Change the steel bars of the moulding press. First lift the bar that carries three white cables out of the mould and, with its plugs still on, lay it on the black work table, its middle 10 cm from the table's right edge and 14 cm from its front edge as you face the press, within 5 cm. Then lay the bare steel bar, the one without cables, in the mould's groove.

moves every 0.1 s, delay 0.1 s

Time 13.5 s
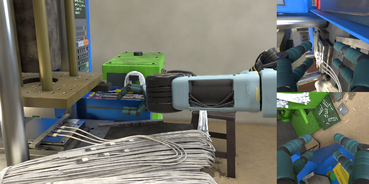C516 R590577506451574546554567449038t519473632i519527631m481527631r481473631e688517500 L484573472406533503533594499038t519527631i519473631m481473631r481527631e512543398

hold
hold
R500499499
hold
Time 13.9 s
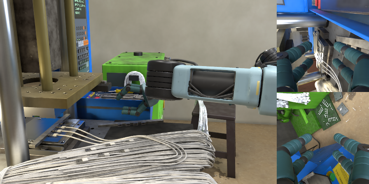C516 R590577506451574546554567449038t519473632i519527631m481527631r481473631e688517500 L483573472406533503533594499038t519527631i519473631m481473631r481527631e512536399

hold
L495501499500499501500
L487503498501499502500
L475506498501499504500
L465509498501499506500
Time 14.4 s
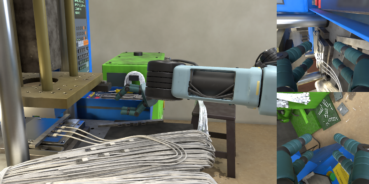C516 R590577506451574546554567449038t519473632i519527631m481527631r481473631e688517500 L482573471406533502533594499038t519527631i519473631m481473631r481527631e512536399

L459508497500499506500
L457505497500500505500
L456502497500500503500
L455501497e499501497
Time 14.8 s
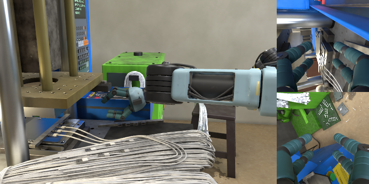C516 R590577506451574546554567449038t519473632i519527631m481527631r481473631e688517500 L469576471404527501527596500038t519527631i519473631m481473631r481527631e512538398

L455500498
L455499498500501501500
L460499498
L467499498
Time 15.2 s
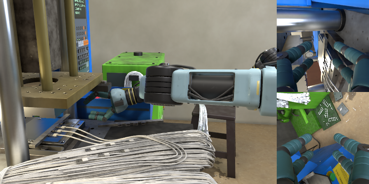C516 R590577506451574546554567449038t519473632i519527631m481527631r481473631e688517500 L453576471403526500526597500038t519527631i519473631m481473631r481527631e512539398

L479499498
L490499499
hold
hold
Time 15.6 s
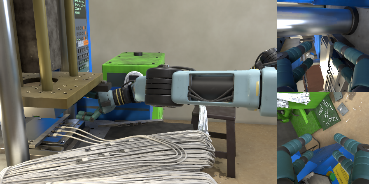C516 R590577506451574546554567449038t519473632i519527631m481527631r481473631e688517500 L444576470403525501525597500038t519527631i519473631m481473631r481527631e512540398

hold
hold
hold
L501499500
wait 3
L501499499m500503500r500504500
Lm500508501r500514500
Lm500512499r500514500
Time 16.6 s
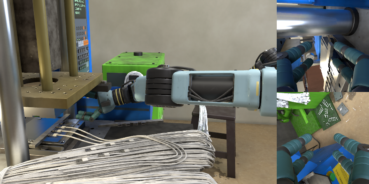C516 R590577506451574546554567449038t519473632i519527631m481527631r481473631e688517500 L444576471403525501525597500038t519527631i519473631m481473631r481528631e512540398

Lm500512498r500512500
Lm500513497
Lm500512497
Lm500511497
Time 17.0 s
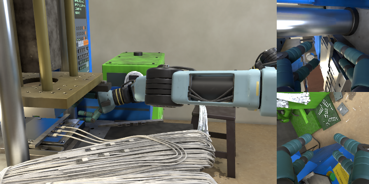C516 R590577506451574546554567449038t519473632i519527631m481527631r481473631e688517500 L444576471403525501525597500038t519527631i519473631m481486630r481541631e512540398

Lm500509498
Lm500505498
hold
hold
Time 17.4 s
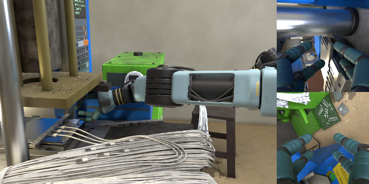C516 R590577506451574546554567449038t519473632i519527631m481527631r481473631e688517500 L444576471403525501525597500038t519527631i519473631m481498627r481543631e512540398

L493499499
L484498498
L478498498
L477497497
L474500497501501501500r500495501
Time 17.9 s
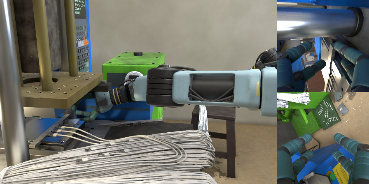C516 R591577506451574546553567449038t519473632i519527631m481527631r481473631e688517500 L441576471403526501526597499038t519527631i519473631m481498626r481546630e513540399

L473503498r500489502
R495501500 L474506498r500487503
L496505499500500500500
L497506499
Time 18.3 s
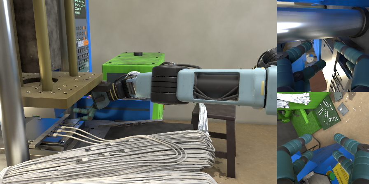C516 R592577506451574547553568449038t519473632i519527631m481527631r481473631e688517500 L439574471405530501530595499038t519527631i519473631m481498626r481556627e513540400

hold
L495501498
L495501498
R500499499 L495501498
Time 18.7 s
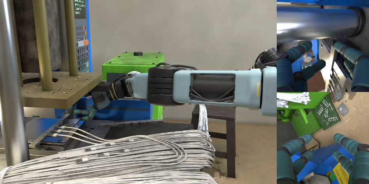C516 R590577506451574546554567449038t519473632i519527631m481527631r481473631e688517500 L439575471406533500533594498038t519527631i519473631m481498626r481551629e513540399

L496501498
L496500498
R499500499 L497500498
L498500498
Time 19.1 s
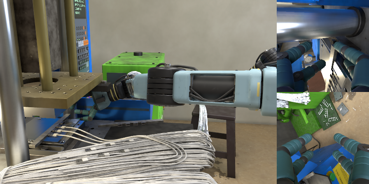C516 R590577506451574546554567449038t519473632i519527631m481527631r481473631e688517500 L440575471405532501532595498038t519527631i519473631m481498626r481550630e513540399

hold
L499499497
L499499497r500490502
L500499497r500490502
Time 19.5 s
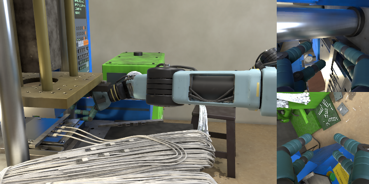C516 R590577506451574546554567449038t519473632i519527631m481527631r481473631e688517500 L440575471405531501531595499038t519527631i519473631m481498626r481549630e512540399

L501499498r500490502
L501499498500500502500
L502499498500500503500r500490501
L503499498501500504500
